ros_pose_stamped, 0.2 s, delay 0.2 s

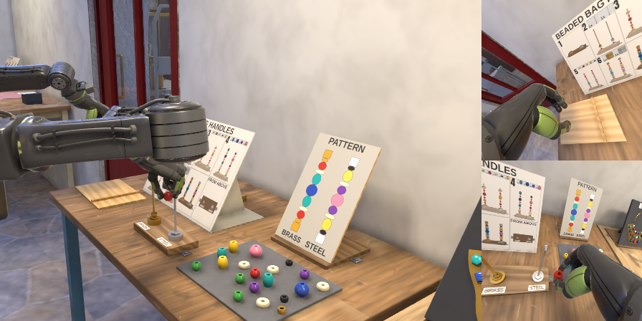R 448 -145 164, 15 26 -95, 85 -52 -1, 7, tips 16 32 124, 15 63 125, 7 45 63, -10 43 57, -22 42 51. L 522 331 208, 1 0 -100, -99 -17 -1, 25, tips 15 -27 125, 23 -67 125, 6 -66 126, -10 -40 66, -21 -39 60. Base. Camera -145 -1018 547, 66 70 -27, 73 -69 2
right_pose: {position: {x: 0.4477, y: -0.1448, z: 0.1640}, orientation: {x: -0.863, y: -0.482, z: -0.131, w: 0.078}}
right_gripper: {position: 0.0074}
right_thumb: {thumb_x: 0.0156, thumb_y: 0.0317, thumb_z: 0.1242}
right_index: {index_x: 0.0154, index_y: 0.0633, index_z: 0.1251}
right_middle: {middle_x: 0.0068, middle_y: 0.0449, middle_z: 0.0631}
right_ring: {ring_x: -0.0101, ring_y: 0.0426, ring_z: 0.0567}
right_little: {little_x: -0.0221, little_y: 0.0421, little_z: 0.0510}
left_pose: {position: {x: 0.5219, y: 0.3309, z: 0.2075}, orientation: {x: -0.765, y: 0.644, z: -0.004, w: 0.002}}
left_gripper: {position: 0.0245}
left_thumb: {thumb_x: 0.0146, thumb_y: -0.0271, thumb_z: 0.1246}
left_index: {index_x: 0.0234, index_y: -0.0667, index_z: 0.1252}
left_middle: {middle_x: 0.0060, middle_y: -0.0664, middle_z: 0.1256}
left_ring: {ring_x: -0.0097, ring_y: -0.0400, ring_z: 0.0659}
left_little: {little_x: -0.0214, little_y: -0.0394, little_z: 0.0598}
base: {forward: 0.0000, left: 0.0000, turn_left: 0.000}

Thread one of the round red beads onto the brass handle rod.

right_pose: {position: {x: 0.4563, y: -0.0613, z: 0.2134}, orientation: {x: -0.890, y: -0.430, z: -0.135, w: 0.070}}
right_gripper: {position: 0.0000}
right_thumb: {thumb_x: 0.0156, thumb_y: 0.0387, thumb_z: 0.1222}
right_index: {index_x: 0.0163, index_y: 0.0553, index_z: 0.1234}
right_middle: {middle_x: 0.0068, middle_y: 0.0449, middle_z: 0.0641}
right_ring: {ring_x: -0.0105, ring_y: 0.0421, ring_z: 0.0563}
right_little: {little_x: -0.0211, little_y: 0.0411, little_z: 0.0520}
left_pose: {position: {x: 0.5219, y: 0.3315, z: 0.2073}, orientation: {x: -0.765, y: 0.644, z: -0.004, w: 0.002}}
left_gripper: {position: 0.0247}
left_thumb: {thumb_x: 0.0147, thumb_y: -0.0271, thumb_z: 0.1246}
left_index: {index_x: 0.0234, index_y: -0.0668, index_z: 0.1252}
left_middle: {middle_x: 0.0060, middle_y: -0.0675, middle_z: 0.1249}
left_ring: {ring_x: -0.0098, ring_y: -0.0399, ring_z: 0.0659}
left_little: {little_x: -0.0208, little_y: -0.0395, little_z: 0.0590}
base: {forward: -0.0001, left: -0.0002, turn_left: 0.000}
